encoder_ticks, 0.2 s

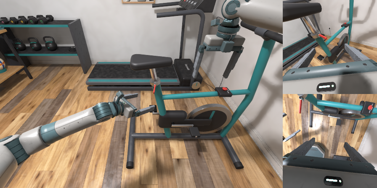R joints 111 43 -99 86 105 -97 42, 654 -309 913, 0 0 -100, 0 -100 0, 128. L joints 49 35 -67 109 27 -32 34, 692 -12 714, 63 -69 -34, -74 -67 0, 128. Torso joints 494. Camera 140 0 1229, 77 0 -64, 0 -100 0
3316,2542,921,3029,3243,948,2531,128,2611,2445,1286,3286,2350,1680,2429,128,494

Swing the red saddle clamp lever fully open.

done
